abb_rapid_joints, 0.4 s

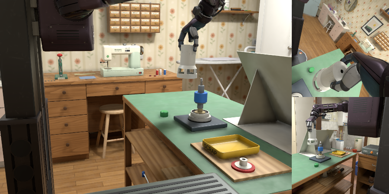R joints 104 21 -108 80 141 -64 -71, 481 28 272, 0 0 -100, -42 91 0, 51, tips 13 8 104, 20 72 105, 5 72 106, -8 36 47, -18 35 43. Torso joints 764. Base. Camera 93 -977 334, 21 95 -23, 98 -21 0
MoveAbsJ [104.2,21.2,-108.4,79.7,140.9,-64.2,-71.1], vmax, fine, tool0;
g_MoveTo 50.8;
Set_thumb [12.7,8.2,104.4];
Set_index [20.0,71.5,105.2];
Set_middle [5.3,71.8,105.6];
Set_ring [-8.5,36.1,46.6];
Set_little [-18.3,35.1,42.5];
Set_torso [764.4];
Set_base [0.0,0.0,0.0];

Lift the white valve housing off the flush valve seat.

MoveAbsJ [95.8,10.1,-112.2,78.2,134.8,-47.3,-61.9], vmax, fine, tool0;
g_MoveTo 36.0;
Set_thumb [14.3,32.4,100.3];
Set_index [19.0,60.4,104.3];
Set_middle [5.4,59.5,103.1];
Set_ring [-8.6,35.4,47.1];
Set_little [-18.0,35.1,42.6];
Set_base [-0.1,0.1,0.0];
